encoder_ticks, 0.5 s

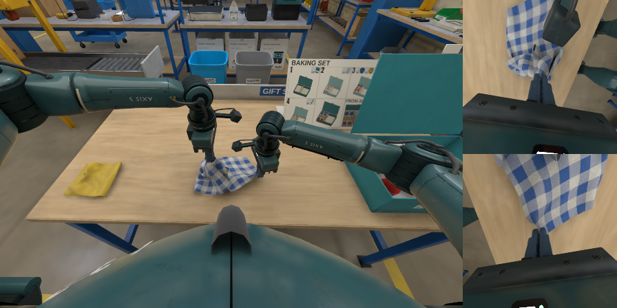R joints 64 29 -80 95 -113 89 142, 450 -99 60, 0 0 -100, 98 21 0, 3. L joints 93 26 -102 97 -87 77 157, 455 65 149, 0 -5 -100, -100 6 0, 2. Torso joints 426. Base. Head 0 49. Camera 107 0 552, 66 0 -75, 0 -100 0
2777,2379,1136,3132,765,3055,3669,3,3103,2342,892,3146,1053,2921,3832,2,426,0,0,2048,2048,2603

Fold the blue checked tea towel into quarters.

2842,2422,1192,3179,832,3132,3684,5,3133,2341,909,3139,1075,2954,3838,0,426,0,0,2048,2050,2603
